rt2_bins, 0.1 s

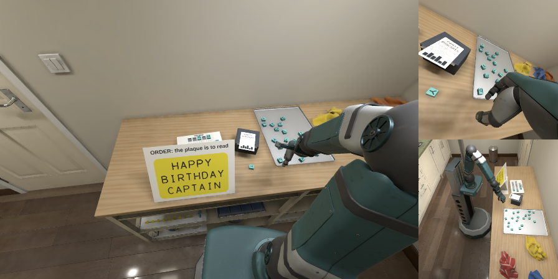R 449 -103 125, -15 9 -98, 92 -35 -17, 20, tips 15 22 124, 15 71 125, 6 43 74. Base. Camera 17 182 747, 63 7 -77, 12 -99 0

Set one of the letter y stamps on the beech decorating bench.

0 128 128 128 128 128 128 202 128 128 128 128 128 128 128 128 128 129 128 136
